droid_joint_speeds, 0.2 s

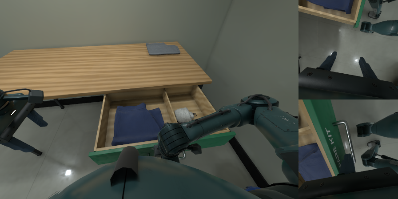R joints 61 35 -95 138 51 -95 13, 255 -95 756, 13 -1 -99, -99 1 -13, 0. L joints 86 79 -75 133 -83 98 -36, 318 301 922, 1 0 -100, -100 1 -1, 70. Torso joints 310. Base. Head -9 46. Camera 109 -12 1239, 69 -11 -72, -15 -99 0

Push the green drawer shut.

[-0.08, -0.01, -0.11, -0.06, -0.20, 0.06, -0.01, 1.00, 0.00, 0.12, 0.02, -0.01, 0.02, 0.01, -0.12, 0.37, 0.000, 0.000, 0.000, 0.00, 0.00, 0.00]
